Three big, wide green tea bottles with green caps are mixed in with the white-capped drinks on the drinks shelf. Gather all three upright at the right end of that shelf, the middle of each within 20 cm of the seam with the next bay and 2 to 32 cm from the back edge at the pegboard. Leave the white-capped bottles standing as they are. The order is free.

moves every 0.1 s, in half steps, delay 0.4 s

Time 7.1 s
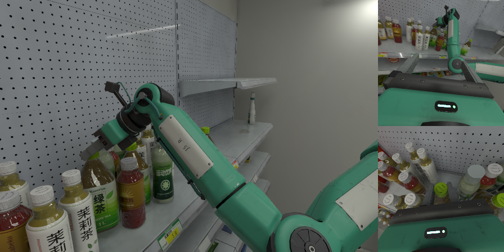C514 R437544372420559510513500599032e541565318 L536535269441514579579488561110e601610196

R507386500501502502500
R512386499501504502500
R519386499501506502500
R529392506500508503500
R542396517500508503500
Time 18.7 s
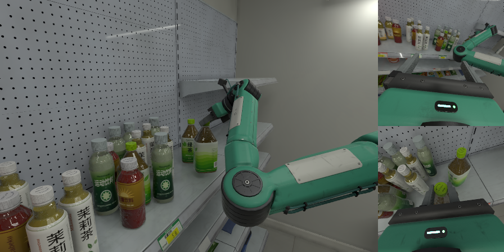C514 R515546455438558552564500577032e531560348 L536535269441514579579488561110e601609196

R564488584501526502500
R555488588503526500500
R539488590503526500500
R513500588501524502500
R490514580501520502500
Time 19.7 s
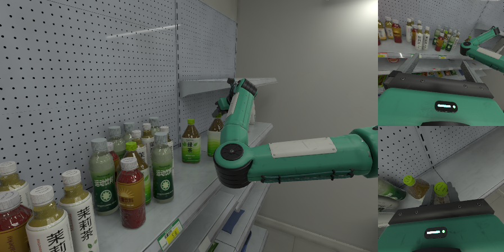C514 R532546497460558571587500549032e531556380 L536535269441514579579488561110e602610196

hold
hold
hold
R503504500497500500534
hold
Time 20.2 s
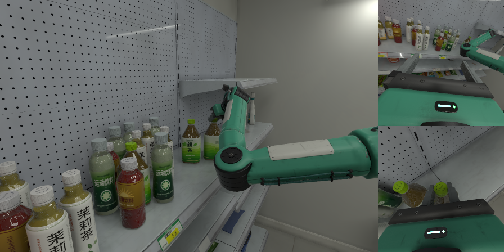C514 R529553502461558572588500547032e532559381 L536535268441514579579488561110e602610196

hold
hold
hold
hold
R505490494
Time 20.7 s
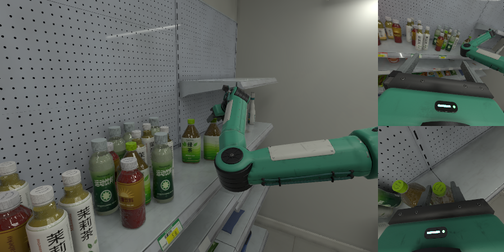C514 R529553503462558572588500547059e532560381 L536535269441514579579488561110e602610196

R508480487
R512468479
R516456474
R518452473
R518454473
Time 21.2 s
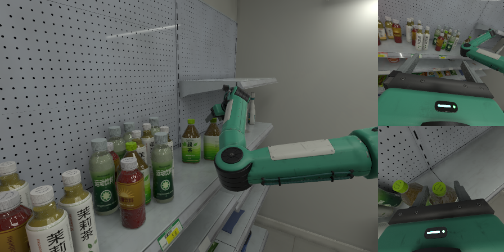C514 R530553502462558572588500547066e532559381 L536535269441514579579488561110e602610196

R513468481
R507484493
R503494498
hold
hold
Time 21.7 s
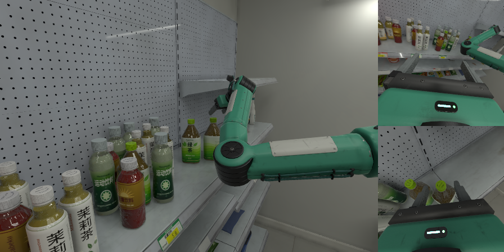C514 R533542495462558572588500547066e530554379 L536535269441514579579488561110e602610196

R489496478
R474494457
R459490436500498500500
R446488420500496500500
R440486415500496500500
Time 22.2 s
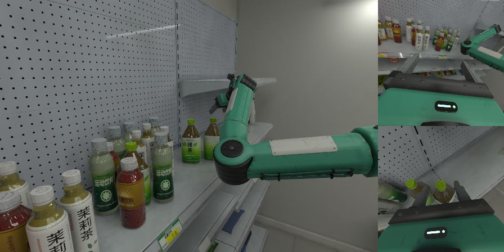C514 R533541495462558572588500547066e530553379 L536535269441514579579488561110e601610196

R437486415500496500500
R436484416499496498500
R437484417499494498500
R436484416500494500500
R435486414498494501500
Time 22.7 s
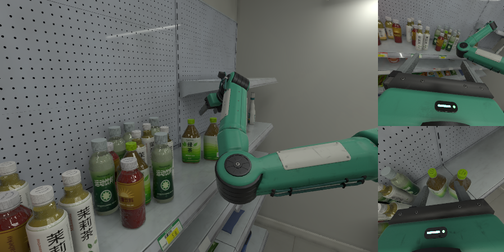C514 R519539475460558571587500549066e529556362 L536535269441514579579488561110e602610196

R435486414497494500500
R436486416499494498500
R436486416500494500500
R436488416500496500500e515506452
R436490416499496498500e514506461
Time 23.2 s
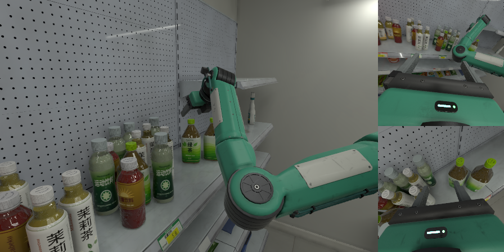C514 R500535451457559568584500554066e531557342 L536535269441514579579488561110e601609196

R435492414
R436494416498496501500
R438500416
R440506415e512518482
R444514420e509532496
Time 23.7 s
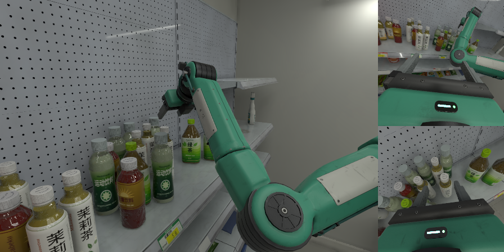C514 R481532428455560566582499557066e535557327 L536535268441514579579488561110e601610196

R452524436e508534501
R463528455e505536511
R482518478e500526514
hold
hold
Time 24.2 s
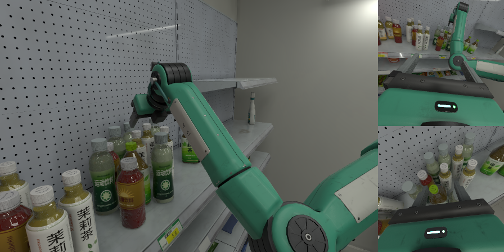C514 R464534404454560565581500558066e539561320 L536535268441514579579488561110e601610196

hold
R503498500500500500500
hold
R497508507
R490524517
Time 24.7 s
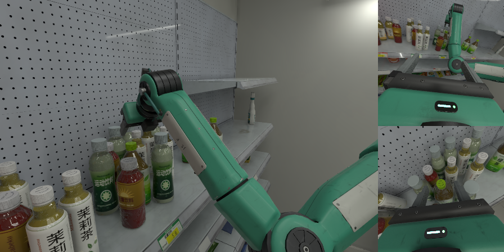C514 R460537400453560565581500558066e540566322 L536535268441514579579488561110e601610196

R484540526
R481552533
R483550532
R486538522
R494520512
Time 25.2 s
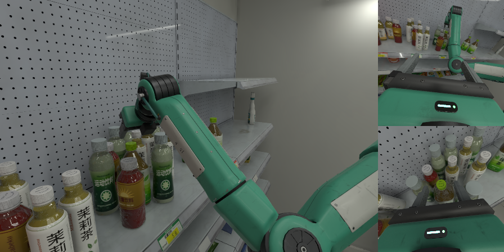C514 R458541402454560565581500558066e540567323 L536535268441514579579488561110e601610196

hold
R503498500
R503498500500500500460
R503498500500500500460
R503498500500500500460
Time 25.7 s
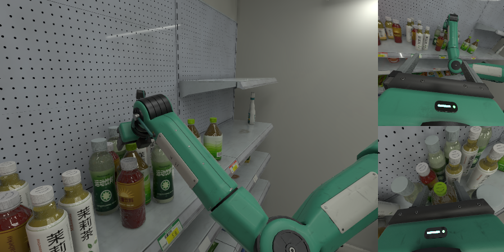C514 R454552408454560565581500558066e540572327 L536535269441514579579488561110e601610196

R503498500500500500461
hold
hold
R504496502
R504484502
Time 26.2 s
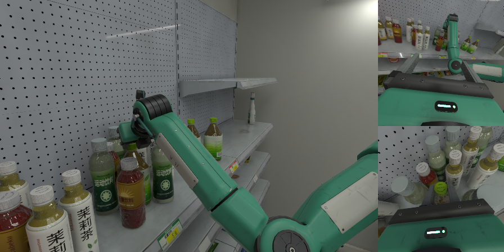C514 R453552408454560565581500558032e540572327 L536535268441514579579488561110e601610196

R504468502
R506454501
R508454497
R508464494
hold
hold
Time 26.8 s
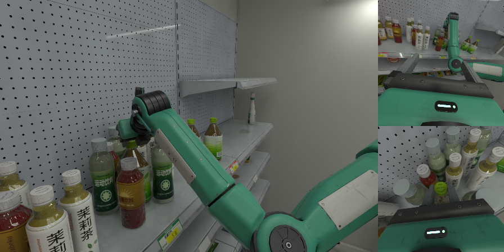C514 R453549409454561565581500558032e539570328 L536535269441515579579488561110e601610196

hold
hold
R508490497
hold
hold
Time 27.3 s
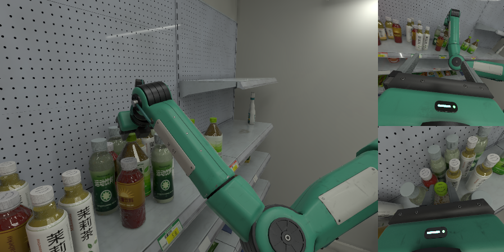C514 R453544408454561565581500558032e538567328 L536535269441514579579488561110e601610196

hold
hold
R503470498
R506442498
R508414497
R508398497e479436519
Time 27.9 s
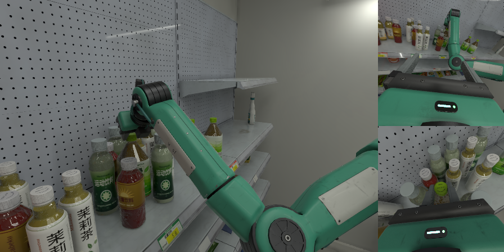C514 R454544408454561565581500558032e538567328 L536535269441514579579488561110e601610196

R506386498e480428524
R506386498
R505386497
R506386498502498503500
R517386503
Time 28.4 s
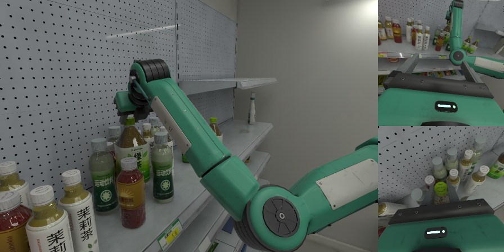C514 R453529408454561565581500558032e534556330 L536535269441514579579488561110e601609196

R531396513501498502500
R554410525
R573428537501496502500e499468520
R587448547e499482516
R591466553503496500500e498488514
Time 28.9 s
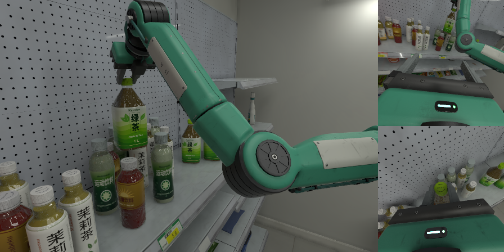C514 R454499409453560564581500559032e531534335 L536535269441514579579488561110e602609196

R591486553e496502515
R592502555500498500500
R586520552500496500500
R581532553
R576546552501498502500
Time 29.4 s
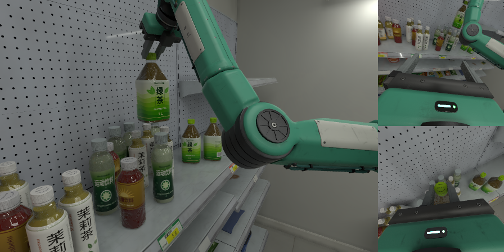C514 R473484420451560563579500561032e531524339 L536535269441514579579488561110e601609196

R568554552501496502500
R563562551
R558566552502498499500
R553572551500496500500e494544529
R549572549
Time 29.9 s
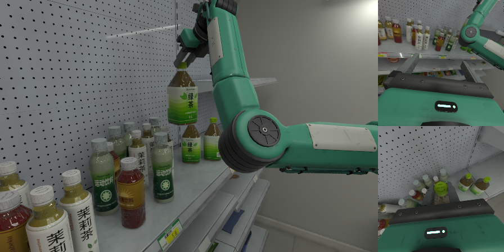C514 R495492437449560561577501564032e530529343 L536535269441514579579488561110e601610196

R546576548501498502500
R543574548503496500500
R541578547
R538578547500498500500
R536580548
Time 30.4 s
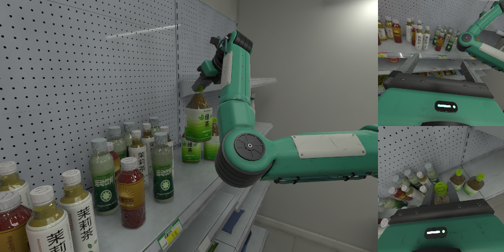C514 R509514452447561559575501567032e528540350 L536535269441515579579488561110e601610196

R535576546501498502500
R529566538
R521548527
R515534511
R510520500
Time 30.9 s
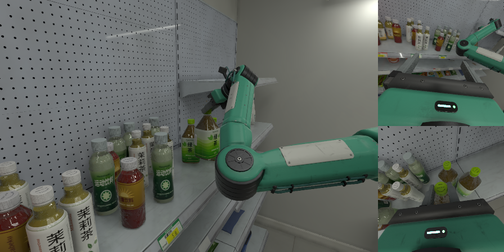C514 R519537467445560558573500569032e529552359 L536535269441515579579488561110e601610196

R505504494
hold
hold
hold
R504502499497500500534
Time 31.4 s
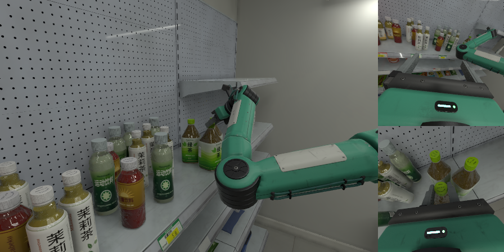C514 R523552474445560558572500569032e530560363 L536535269441514579579488561110e601610196

hold
R503500498
hold
R505494497
R510480490
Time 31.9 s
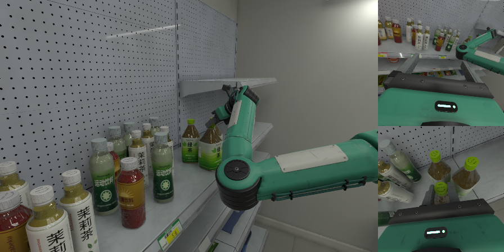C514 R523552474445560558572500569038e530560363 L536535269441514579579488561110e601610196

R516460481
R520438473
R523418467
R519408465
R511406468
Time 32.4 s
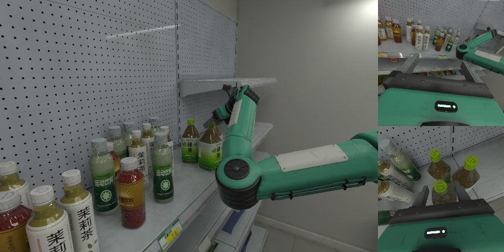C514 R524551473445560558572500569066e530559363 L536535269441514579579488561110e601610196

R503414473
R499432481
R500462490
R503486498
hold
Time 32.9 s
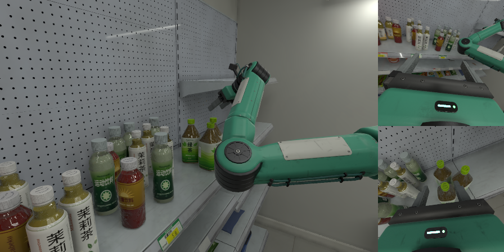C514 R528530465445560558572500569066e528547362 L536535269441514579579488561110e601610196

hold
hold
hold
hold
hold
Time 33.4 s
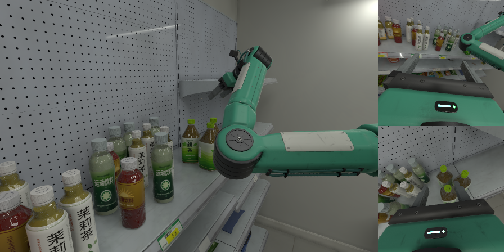C514 R527521462445560557572500569066e528541362 L536535269441514579579488561110e601610196

hold
hold
hold
hold
hold
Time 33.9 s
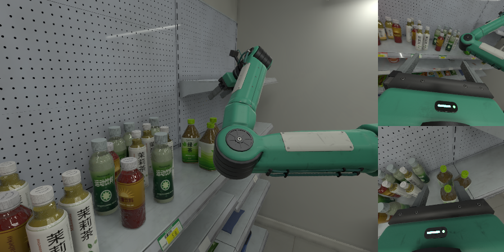C514 R527521462445560558572500569066e528541362 L536535269441514579579488561110e601610196

hold
hold
hold
hold
hold
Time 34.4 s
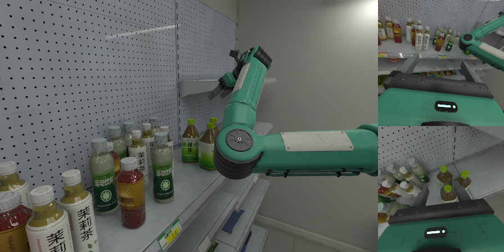C514 R527521463445560558572500569066e528541362 L536535269441514579579488561110e601610196

done
